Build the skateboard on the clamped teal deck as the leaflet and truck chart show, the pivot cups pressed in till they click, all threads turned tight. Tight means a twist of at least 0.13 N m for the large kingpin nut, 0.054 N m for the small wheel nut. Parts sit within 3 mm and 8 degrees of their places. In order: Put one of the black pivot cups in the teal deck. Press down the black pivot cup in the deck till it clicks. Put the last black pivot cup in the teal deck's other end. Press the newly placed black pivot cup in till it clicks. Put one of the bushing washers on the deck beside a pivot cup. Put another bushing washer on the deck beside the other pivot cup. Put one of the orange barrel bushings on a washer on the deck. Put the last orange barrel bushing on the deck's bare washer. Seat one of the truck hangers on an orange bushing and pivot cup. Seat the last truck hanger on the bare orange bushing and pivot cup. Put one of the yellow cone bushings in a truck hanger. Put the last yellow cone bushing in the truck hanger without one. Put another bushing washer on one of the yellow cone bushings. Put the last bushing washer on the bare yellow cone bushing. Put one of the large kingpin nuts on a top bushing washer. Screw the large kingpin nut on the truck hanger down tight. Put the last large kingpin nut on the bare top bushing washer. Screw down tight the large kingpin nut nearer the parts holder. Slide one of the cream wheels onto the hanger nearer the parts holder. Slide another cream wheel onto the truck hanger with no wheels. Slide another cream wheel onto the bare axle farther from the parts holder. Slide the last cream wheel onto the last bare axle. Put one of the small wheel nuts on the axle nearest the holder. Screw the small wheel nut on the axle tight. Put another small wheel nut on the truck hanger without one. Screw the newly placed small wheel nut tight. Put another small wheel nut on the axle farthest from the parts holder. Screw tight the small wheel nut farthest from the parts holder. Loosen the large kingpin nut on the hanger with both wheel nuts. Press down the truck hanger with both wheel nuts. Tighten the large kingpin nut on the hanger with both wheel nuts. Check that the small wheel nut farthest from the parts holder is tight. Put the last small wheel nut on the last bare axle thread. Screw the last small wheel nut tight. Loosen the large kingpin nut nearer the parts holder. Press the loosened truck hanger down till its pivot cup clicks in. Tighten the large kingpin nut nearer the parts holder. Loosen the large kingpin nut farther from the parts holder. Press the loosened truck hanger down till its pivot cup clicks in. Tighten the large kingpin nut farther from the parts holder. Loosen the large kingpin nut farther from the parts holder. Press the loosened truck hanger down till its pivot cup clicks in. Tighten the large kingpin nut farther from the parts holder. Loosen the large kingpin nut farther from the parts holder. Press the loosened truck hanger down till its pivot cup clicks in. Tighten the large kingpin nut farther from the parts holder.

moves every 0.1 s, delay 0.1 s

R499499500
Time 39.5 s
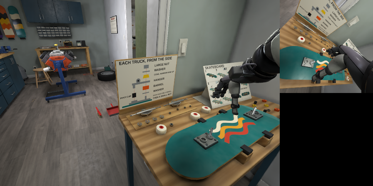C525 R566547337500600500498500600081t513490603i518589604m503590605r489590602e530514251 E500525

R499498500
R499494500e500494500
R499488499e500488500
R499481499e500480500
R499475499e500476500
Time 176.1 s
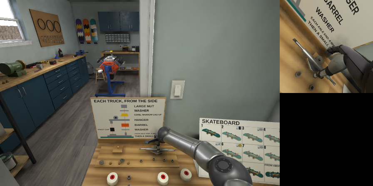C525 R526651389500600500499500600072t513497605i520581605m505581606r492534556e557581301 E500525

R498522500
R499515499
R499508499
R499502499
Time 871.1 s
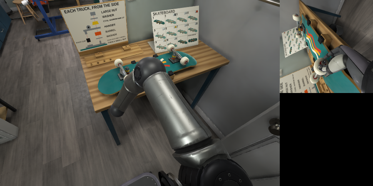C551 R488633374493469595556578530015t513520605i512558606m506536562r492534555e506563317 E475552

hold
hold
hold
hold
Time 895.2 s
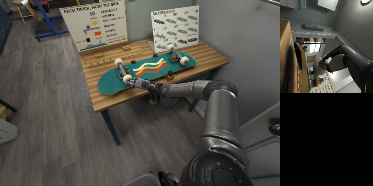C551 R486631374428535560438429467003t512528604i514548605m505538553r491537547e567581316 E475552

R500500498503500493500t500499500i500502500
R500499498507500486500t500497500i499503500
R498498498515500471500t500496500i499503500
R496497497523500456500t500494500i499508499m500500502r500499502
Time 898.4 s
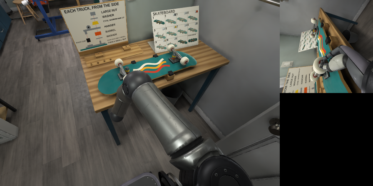C551 R486633374486460591570561537004t512526605i513550606m505536562r492534555e499570314 E475552

R499498499494500512500t501509497i502490496m500500498r500500498
R497497498488500523500t502514496i502488495m500500497e513475505
R497497498483500533500r500500497
R498496497480500538500i502489496m500500497
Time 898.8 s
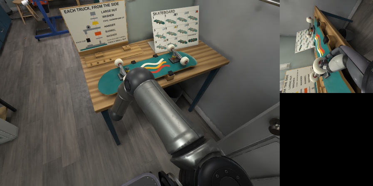C551 R486633374491464593563571533003t512526604i514547605m505537561r492534554e502566315 E475552

R498496498479500541500t502512497m500500497r500500498
R499495498478500542500r500500498
R499495498478500543500
R500495498478499543500m500500497r500500498
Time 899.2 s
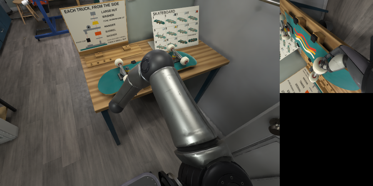C551 R486633374502486599524596513003t512527605i514547606m505537557r492534552e515554319 E475552

R500495499478499543500
R501495499478499542500t503512496r500500498
R501495499478499542500
R502495500478499542500m500501498r500501498
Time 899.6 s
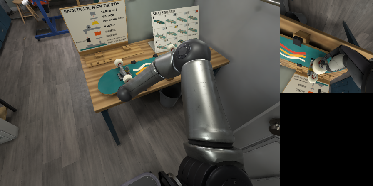C551 R486632374502513599476596488003t512527605i514548606m505537554r492534550e537549320 E475552

R502496500478500542500
R503496500478500543500
R503497500478500543500
R503498500478499543500t503511497r499501499
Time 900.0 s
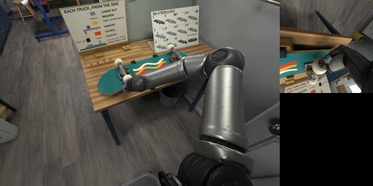C551 R485631374490537592435568466003t512527604i514548606m505538553r492535548e558555318 E475552

R504499501478499542500
R504499501478499542500
R504500501478499542500
R504500501478500543500e510530497
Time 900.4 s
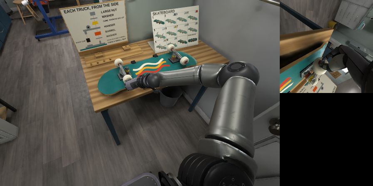C551 R485631374468549581413519454003t513527604i514548606m505538553r491536547e570563314 E475552

R505501501478500543500
R505502501478500543500
R504502501478500542500
R503503500480500540500
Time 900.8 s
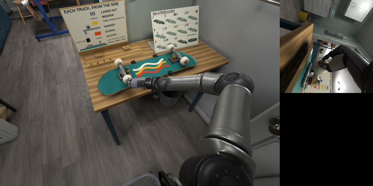C551 R486631374444547568418464456003t513527604i514548606m505538553r491536547e571572314 E475552

R503503500486500529500
R502502499492500516500
hold
hold
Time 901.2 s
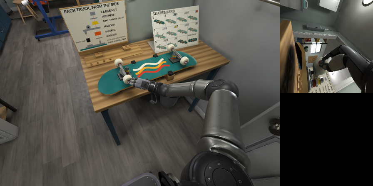C551 R487631374428535560437430466003t513528604i514548606m505538553r491536547e567581315 E475552

hold
hold
hold
hold
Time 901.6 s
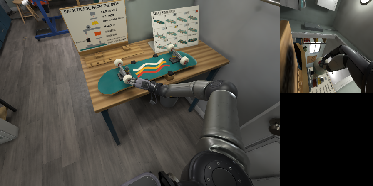C551 R487631374428535560438429467003t513528604i514548606m505538553r491536547e567581316 E475552

hold
Rt503510497
R500500498501500499500t501505499i500494498
R500500498502500497500t500499500i500501500
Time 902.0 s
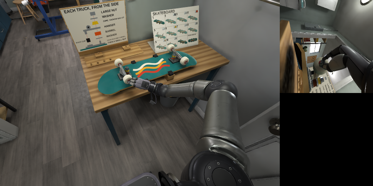C551 R487631374428535560438429467003t513528604i514548606m505538553r491536547e567581316 E475552

R500500498504500493500t500498500i500502500
R499499498507500487500t500497500i500502500
R497498498515500472500t500496500i500503500
R496497497523500456500t500493500i499508499m500499502r500499502
